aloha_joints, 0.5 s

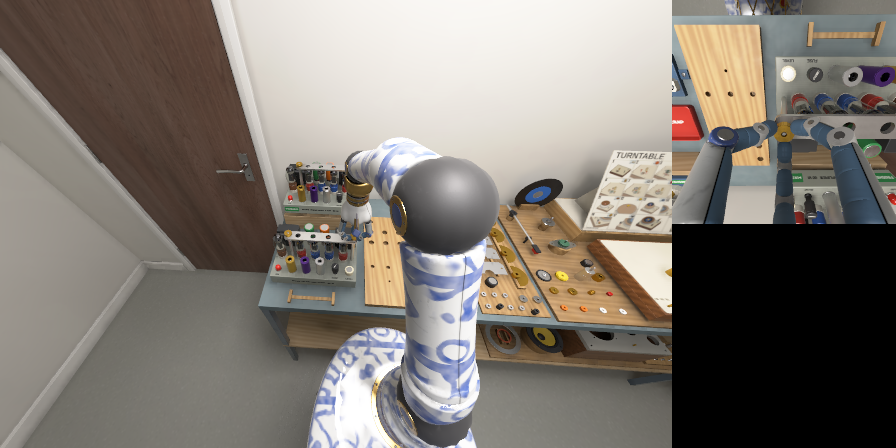R joints -29 19 -15 105 6 57 -48, 472 123 1061, 0 0 -100, 51 86 0, 20, tips 0 -17 146, 16 8 146, -16 10 146. Torso joints 590. Base. Head 3 48. Camera 19 156 1613, 67 4 -74, 5 -100 0
[-0.507, 0.325, -0.262, 1.834, 0.099, 0.995, -0.830, 0.14, 0.000, -0.017, 0.146, 0.016, 0.008, 0.146, -0.016, 0.010, 0.146, 0.590, 0.000, 0.000, 0.000, 0.055, 0.837]

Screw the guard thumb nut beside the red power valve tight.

[-0.649, 0.342, -0.439, 1.834, 0.171, 1.001, 0.233, 0.03, 0.000, -0.010, 0.143, 0.004, 0.004, 0.140, -0.005, 0.001, 0.140, 0.590, 0.000, 0.000, 0.000, 0.055, 0.837]
